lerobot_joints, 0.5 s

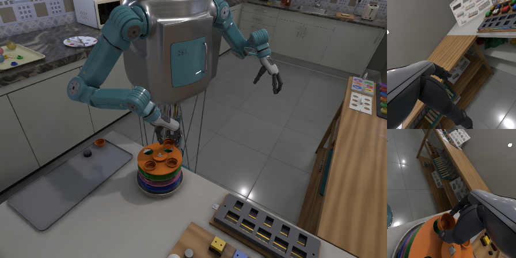R joints -18 36 6 131 56 -75 -30, 295 -253 1010, 0 0 -100, 65 76 0, 25, tips 15 19 124, 15 73 125, 7 45 63. L joints 4 46 -5 142 33 -94 38, 360 283 1113, 0 0 -100, -100 0 0, 96, tips 15 12 123, 21 -106 124, 4 -106 125. Torso joints 481. Base. Camera 842 -706 1632, -54 58 -61, 69 72 8
{"right_j1.pos": -17.9, "right_j2.pos": 35.9, "right_j3.pos": 6.0, "right_j4.pos": 131.4, "right_j5.pos": 56.0, "right_j6.pos": -74.7, "right_j7.pos": -29.5, "right_grip.pos": 26, "right_thumb_x.pos": 15.1, "right_thumb_y.pos": 19.1, "right_thumb_z.pos": 124.0, "right_index_x.pos": 14.8, "right_index_y.pos": 72.9, "right_index_z.pos": 125.1, "right_middle_x.pos": 6.7, "right_middle_y.pos": 44.7, "right_middle_z.pos": 62.8, "left_j1.pos": 4.3, "left_j2.pos": 46.0, "left_j3.pos": -5.3, "left_j4.pos": 142.2, "left_j5.pos": 32.7, "left_j6.pos": -94.2, "left_j7.pos": 37.6, "left_grip.pos": 100, "left_thumb_x.pos": 15.1, "left_thumb_y.pos": 12.0, "left_thumb_z.pos": 123.1, "left_index_x.pos": 21.2, "left_index_y.pos": -105.7, "left_index_z.pos": 124.2, "left_middle_x.pos": 4.1, "left_middle_y.pos": -106.2, "left_middle_z.pos": 125.3, "t1.pos": 481.1, "forward.pos": 0.0, "left.pos": 0.0, "turn_left.pos": 0.0}

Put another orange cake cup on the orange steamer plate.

{"right_j1.pos": -18.9, "right_j2.pos": 34.7, "right_j3.pos": 4.1, "right_j4.pos": 127.8, "right_j5.pos": 54.5, "right_j6.pos": -71.2, "right_j7.pos": -32.6, "right_grip.pos": 31, "right_thumb_x.pos": 15.1, "right_thumb_y.pos": 15.6, "right_thumb_z.pos": 124.1, "right_index_x.pos": 14.8, "right_index_y.pos": 77.1, "right_index_z.pos": 125.3, "right_middle_x.pos": 6.8, "right_middle_y.pos": 44.8, "right_middle_z.pos": 62.7, "left_j1.pos": 4.3, "left_j2.pos": 46.0, "left_j3.pos": -5.3, "left_j4.pos": 142.2, "left_j5.pos": 32.7, "left_j6.pos": -94.2, "left_j7.pos": 37.6, "left_grip.pos": 100, "left_thumb_x.pos": 15.1, "left_thumb_y.pos": 12.0, "left_thumb_z.pos": 123.1, "left_index_x.pos": 21.2, "left_index_y.pos": -105.7, "left_index_z.pos": 124.2, "left_middle_x.pos": 4.1, "left_middle_y.pos": -106.2, "left_middle_z.pos": 125.3, "t1.pos": 481.1, "forward.pos": 0.1, "left.pos": 0.1, "turn_left.pos": 0.0}
